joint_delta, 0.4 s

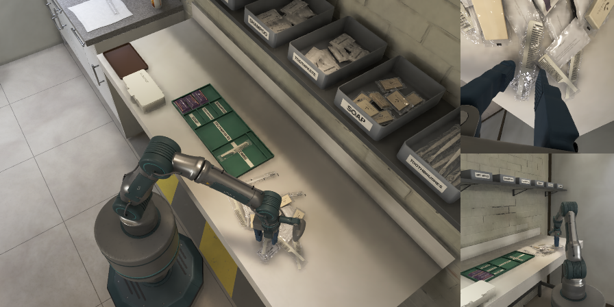R joints 50 20 95 0 57 90, 397 -435 45, 10 -11 -99, 64 -76 15, 40. Torso joints 18. Base. Camera -61 -843 1422, 32 49 -81, 84 -55 0

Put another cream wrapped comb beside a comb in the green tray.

R500509523500462501500
